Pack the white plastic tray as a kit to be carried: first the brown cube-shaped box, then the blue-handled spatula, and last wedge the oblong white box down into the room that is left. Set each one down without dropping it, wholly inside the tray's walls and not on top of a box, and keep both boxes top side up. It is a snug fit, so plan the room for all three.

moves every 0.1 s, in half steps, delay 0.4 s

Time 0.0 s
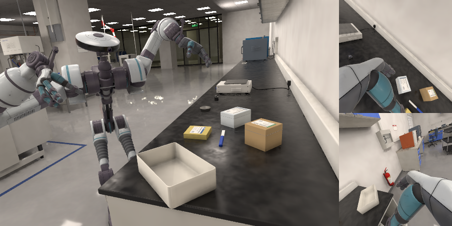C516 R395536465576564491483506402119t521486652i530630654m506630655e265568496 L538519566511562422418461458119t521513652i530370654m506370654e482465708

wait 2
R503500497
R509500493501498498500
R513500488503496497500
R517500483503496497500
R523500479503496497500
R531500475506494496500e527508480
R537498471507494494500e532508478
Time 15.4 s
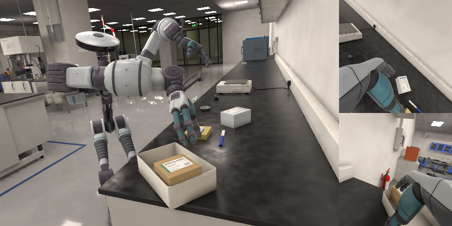C516 R513570419531590469474477406107t521494654i530622655m506622654e389519473 L538519566511562422418461458119t521513652i530370654m506370654e482465708

R527500542503466510500
R527500542503466510500
R528502543501464509500
R528502543500464511500
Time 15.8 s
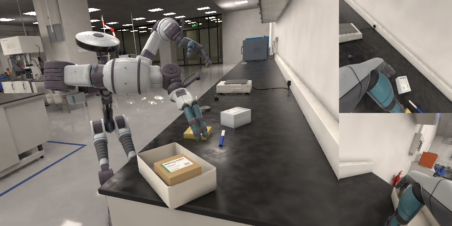C516 R519571429530593478502476403107t521494654i530622655m506622654e387517472 L538519566511562422418461458119t521513652i530370654m506370654e482465708

R527500540502466511500
R527498540503466510500
R528500543503466510500
R528502543503466510500
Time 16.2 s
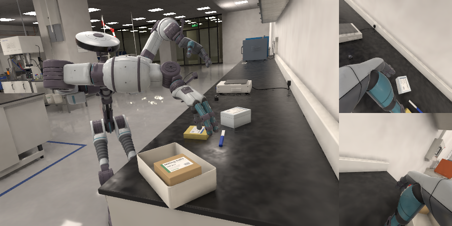C516 R525571439527595486529478407107t521494654i530622655m506622654e386516472 L538519566511562422418461458119t521513652i530370654m506370654e482465708

R528502543503466510500
R529500541501464509500
R529500541500464511500
R528502543502466511500
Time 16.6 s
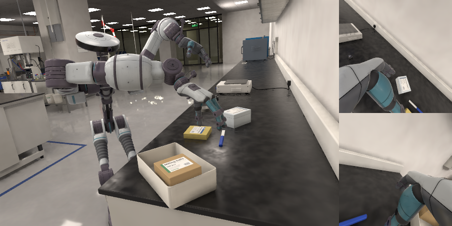C516 R531571449521597493554482417107t521494654i530622655m506622654e388516473 L537519566511562422418461458119t521513652i530370654m506370654e482465708

R528502543503466510500
R528502543503466510500
R528502543502466511500
R528500543500466511500
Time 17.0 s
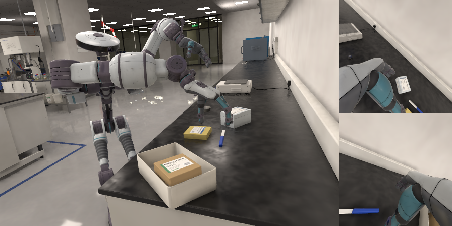C516 R537571458514599498575488435107t521494654i530622655m506622654e392517475 L537519566511562422418461458119t521513652i530370654m506370654e482465708

R527504542501468509500
R519516529502478507500
R511524515500488504500
R504518506
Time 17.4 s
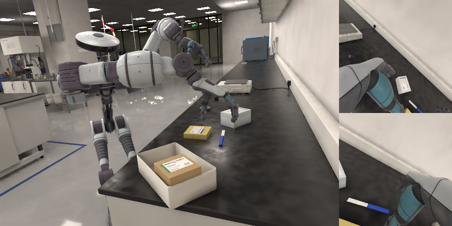C516 R542572468505600502590496457107t521494654i530622655m506622654e399519478 L537519566511562422418461458119t521513652i530370654m506370654e482465708

R502508501
hold
hold
hold
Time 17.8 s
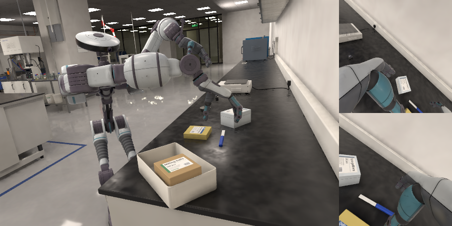C516 R546575474500600502596500470107t521494654i530622655m506622654e405523481 L538519566511562422418461458119t521513652i530370654m506370654e482465708

R498514499i500498500m500498500
R498528499t500504500i500495500m500495500
R498536499t500507500i500492500m500491500
R500536500t500510500i500490500m500490500
R500538500498500499500t500509499i500490500m500489500
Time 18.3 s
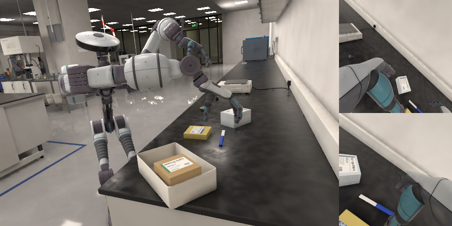C516 R546575474501600502595500470107t521494654i530622655m506622654e406524481 L538519566511562422418461458119t521513652i530370654m506370654e482465708

R500536500t500509499i500489500m500489500
R500534500t500509500i500489500m500489500
R500532500t500510500i500489500m500489500
R500530500t500511500i500489500m500489500
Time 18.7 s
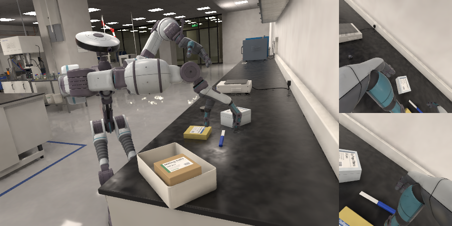C516 R546582473501600502595500470092t521501654i530613655m506614654e405527480 L538519566511562422418461458119t521513652i530370654m506370654e482465708

R500526500t500510500i500489500m500489500
R500524500t500510500i500489500m500489500
R500524500t500509500i500493500m500490500e501528498
R500524500t500510500i500495500m500495500e501534498
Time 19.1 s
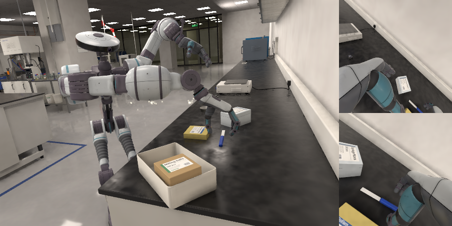C516 R546590473501600502595500470066t521513653i530599655m506600654e405531480 L538519566511562422418461458119t521513652i530370654m506370654e482465708

R498522499t500501500m500499500e501528498
R500512500t501511498i500489498m500495499e498514499
R500504500t500501500i500498500m500498500
Rt500504500
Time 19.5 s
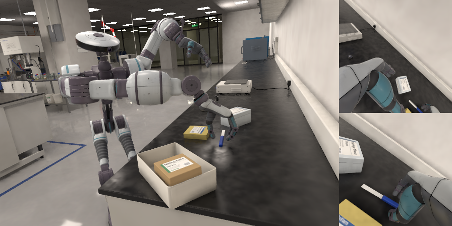C516 R546596473501600502595500470040t521525653i530586655m506586655e405535479 L538519566511562422418461458119t521513652i530370654m506370654e482465708

Rt500507498i500497499m500498499
Rt501510498i500492498m500496499
hold
hold
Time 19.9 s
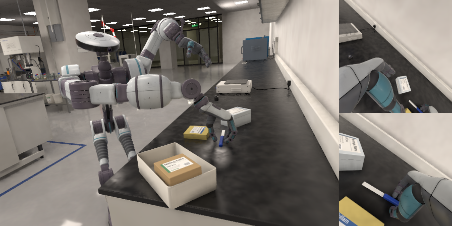C516 R545598473501600502595500470026t522533652i530579654m506581654e405539479 L537519566511562422418461458119t521513652i530370654m506370654e482465708

Rt500504500i500497500m500498500
R500496500i500496500m500498500
R500478500t500504499m500497500
R500454500t500506499i500494499m500497500
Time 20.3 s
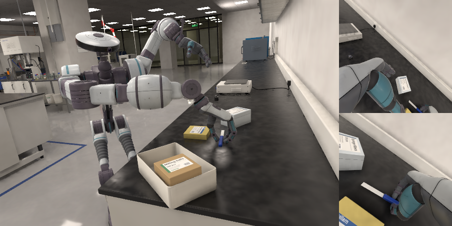C516 R545599473501600502595500470015t522541651i530575653m506578653e405539479 L538519566511562422418461458119t521513652i530370654m506370654e482465708

R500426500m500497499
R500406500t501507498i500494498m500497499
R498398499500502500500t501508498i500494498m500496499
R495406496502506501500
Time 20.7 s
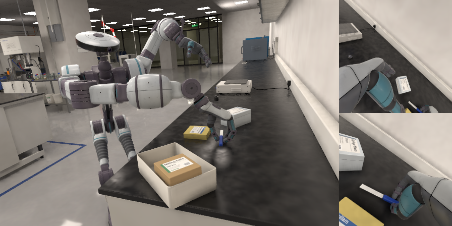C516 R546597473501600502595500470013t522541652i530574654m506576654e405538479 L538519566511562422418461458119t521513652i530370654m506370654e482465708

R487434484504518500500
R477466470506530500500
R471488463506536500500
R471498463507538498500
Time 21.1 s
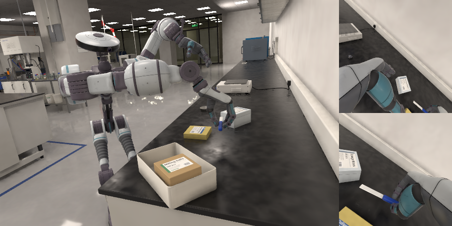C516 R545578473501600501595499470012t522541652i530573654m506575654e405528480 L538519566511562422418461458119t521513652i530370654m506370654e482465708

R471500465507538498500
R472500468508538501500
R471500465508538501500
R472500466507536498500
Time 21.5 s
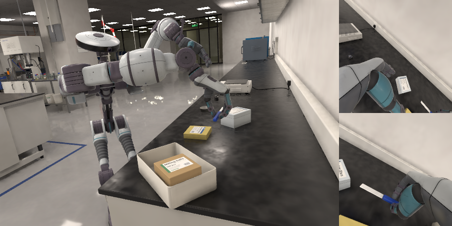C516 R541568468502600505587501452012t522541652i530573654m506575654e402521479 L538519566511562422418461458119t521513652i530370654m506370654e482465708

R472500466506536500500 L500500500
R470500467506536500500
R470500467506538500500
R471500465506538500500
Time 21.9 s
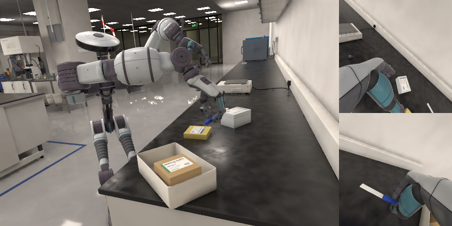C516 R535568461505599511570504428012t522541652i530573654m506575654e398519477 L538519566511562422418461458119t521513652i530370654m506370654e482465708

R472498466506536500500
R472500468508536501500
R472500468508536501500
R471500465506538500500
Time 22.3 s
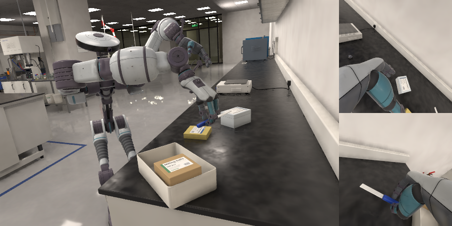C516 R529569453509599514547508412012t522541652i530573654m506575654e395517476 L538519566511562422418461458119t521513652i530370654m506370654e482465708

R471500465506538500500
R472502468506536500500
R472500468506536500500
R470500467508538501500
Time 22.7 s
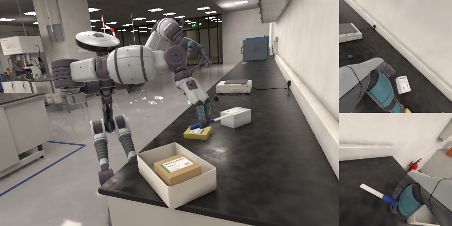C516 R523568446514598517521514403012t522541652i530573654m506575654e394516476 L538519566511562422418461458119t521513652i530370654m506370654e482465708

R470500467508538501500
R472502468506536500500
R472502468506536500500
R472500468508536501500
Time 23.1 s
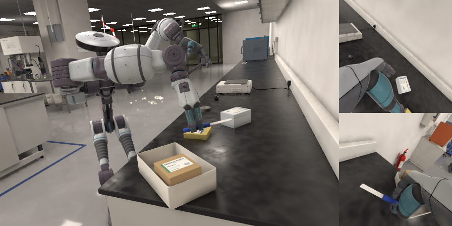C516 R516568438520597517493519402012t522541652i530573654m506575654e393516476 L538519566511562422418461458119t521513652i530370654m506370654e482465708

R472500468508538501500
R472500468506538500500
R470500467506536500500
R470500467506536500500
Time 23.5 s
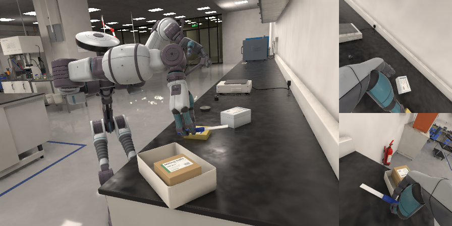C516 R510569431525595517466525409012t522541652i530573654m506575654e394516476 L538519566511562422418461458119t521513652i530370654m506370654e482465708

R472500468506536500500
R473500470508536501500
R479500477506528500500
R487500484503518499500
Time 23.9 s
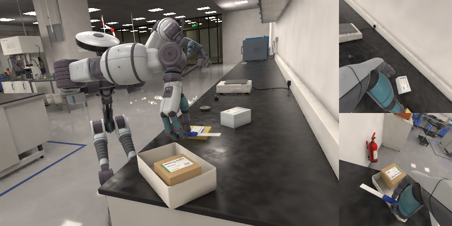C516 R504568424530594515442530424012t522541652i530573654m506575654e396517477 L538519566511562422418461458119t521513652i530370654m506370654e482465708

R492500493502510501500
hold
R500500500t502509498i499493499m500498500
hold
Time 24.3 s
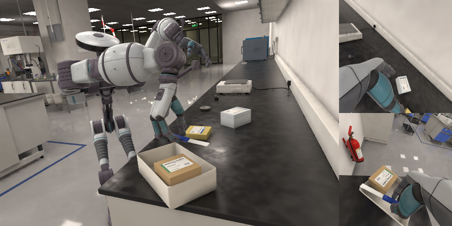C516 R499568417534593512425534443012t522541652i530573654m506575654e398518478 L538519566511562422418461458119t521513652i530370654m506370654e482465708

hold
Rt501510497i500491497m500496499
R500502500
R501518503499502497500
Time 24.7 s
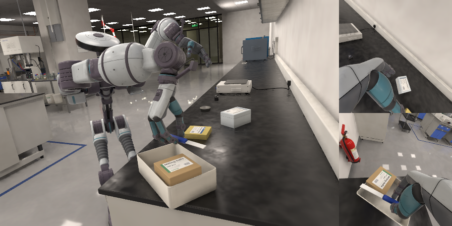C516 R498568416534593511423534447012t522541652i530573654m506575654e399518478 L538519566511562422418461458119t521513652i530370654m506370654e482465708

R501536503500506496500
R501556503502510494500
R501568503502514494500
R502570505501514496500
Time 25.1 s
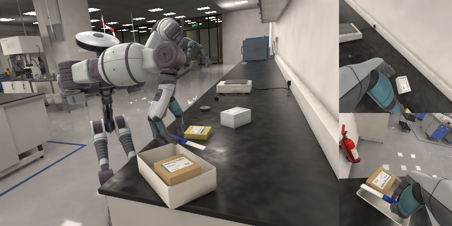C516 R498569416534593511423534447012t522541652i530572655m506574655e399518478 L538519566511562422418461458119t521513652i530370654m506370654e482465708

R501566503501514498500
R501556503500512500500
R501548503500508500500
R503532503500504500500
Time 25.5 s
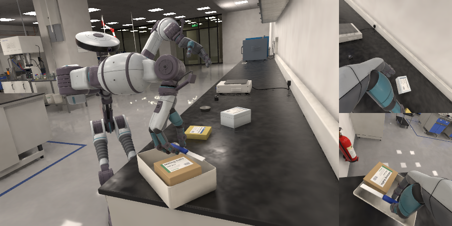C516 R498580417538592509420537453012t522541652i530572655m506574655e397524476 L538519566511562422418461458119t521513652i530370654m506370654e482465708

R504522501
R502510501
hold
hold
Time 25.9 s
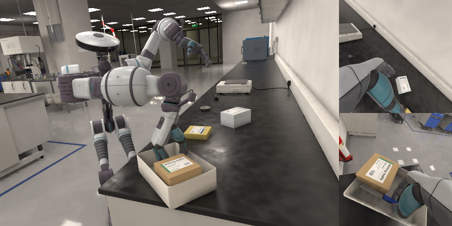C516 R498592417539592506417538460012t522541652i530572655m506574655e397531475 L538519566511562422418461458119t521513652i530370654m506370654e482465708

Rt501508498i500494498m500498499
Rt500503500i500498500m500499500
Rt500499500i500501500m500501500
hold
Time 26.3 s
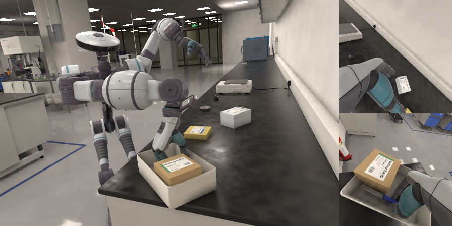C516 R499595417539592506417538460012t522541652i530572655m506574655e398533475 L538519566511562422418461458119t521513652i530370654m506370654e482465708

Ri500501500m500501500
Rt500499500i500501500m500501500
Rt500497500i500503500m500503500
hold
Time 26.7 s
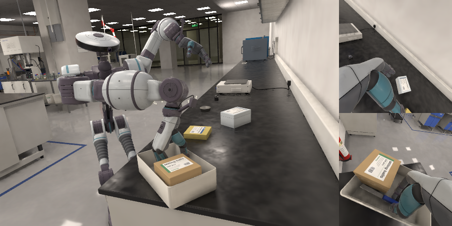C516 R499595417539592506417538460014t522540653i530574655m506575655e398533475 L538519566511562422418461458119t521513652i530370654m506370654e482465708

Ri500504500m500504500
Ri500503500
R500498500
R498486499t499500501
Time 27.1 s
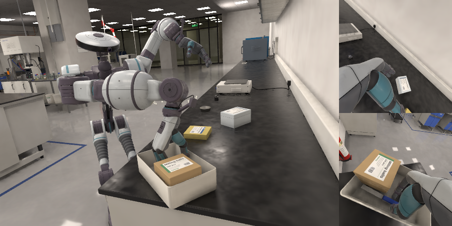C516 R499595417539592506417538460018t522538653i530576655m506577655e398533475 L538519566511562422418461458119t521513652i530370654m506370654e482465708

R495468496
R491446495
R491430496
R489422496
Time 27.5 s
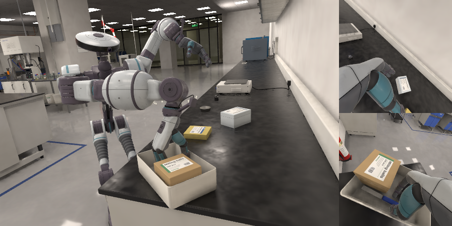C516 R499595417539592506417538460023t522537653i530579655m506580655e398533475 L538519566511562422418461458119t521513652i530370654m506370654e482465708

R491426495
R493442495
R496462499
R498482499
